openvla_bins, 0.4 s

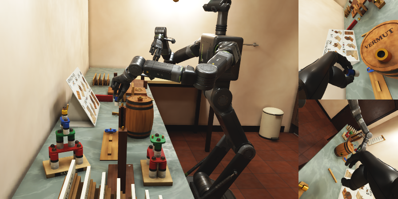R 33 -252 1786, -37 92 12, 13 18 -98, 39, tips 15 20 124, 24 73 126, 6 74 126, -10 40 66, -21 39 60. L -157 -10 1378, -39 90 20, 38 36 -85, 16, tips 15 -30 124, 24 -61 125, 6 -62 125, -10 -43 56, -22 -42 51. Base. Camera 602, 5 -96 -28

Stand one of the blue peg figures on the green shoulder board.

128 128 128 128 128 128 104 128 128 128 128 128 128 128 128 128 128 128 128 128 128 128 157 140 58 134 125 128 3 128 128 128 128 128 128 128 128 128 128 128 128 128 128 128 128 128 128
